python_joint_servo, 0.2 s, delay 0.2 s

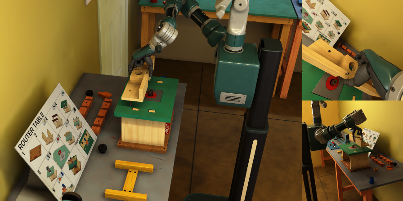R joints 121 34 -100 129 78 -83 96, 433 -11 294, 0 -1 -100, 100 0 0, 49, tips 15 4 124, 15 91 126, 6 45 62, -10 42 56, -22 42 51. Torso joints 688. Base. Camera 170 1534 1172, 11 -83 -55, -99 -16 3
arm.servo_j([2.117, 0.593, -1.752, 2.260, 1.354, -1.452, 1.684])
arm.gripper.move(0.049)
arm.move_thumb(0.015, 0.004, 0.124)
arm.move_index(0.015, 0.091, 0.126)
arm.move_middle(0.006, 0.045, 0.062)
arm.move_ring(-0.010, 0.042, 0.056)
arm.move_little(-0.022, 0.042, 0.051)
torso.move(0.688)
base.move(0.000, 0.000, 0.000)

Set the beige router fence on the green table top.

arm.servo_j([2.103, 0.556, -1.757, 2.271, 1.337, -1.446, 1.734])
arm.gripper.move(0.034)
arm.move_thumb(0.015, 0.024, 0.123)
arm.move_index(0.016, 0.070, 0.125)
arm.move_little(-0.021, 0.041, 0.051)
